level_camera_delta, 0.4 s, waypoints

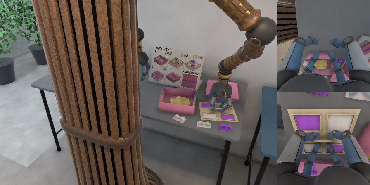R 478 824 1159, 0 100 0, -59 0 80, 44, tips 0 -32 179, 32 0 179, 0 32 179, -31 0 179. L -18 684 1343, 0 100 0, -51 0 86, 54, tips 0 37 179, 37 0 179, 0 -37 179, -36 0 179. Base. Camera 858, -1 52 86, 100 3 0

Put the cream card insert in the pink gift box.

R500507500500500500497t500502500i497500500m500497500r503500500 L500500500500500500501t500500500i501500500m500499501r500500500 B500500500
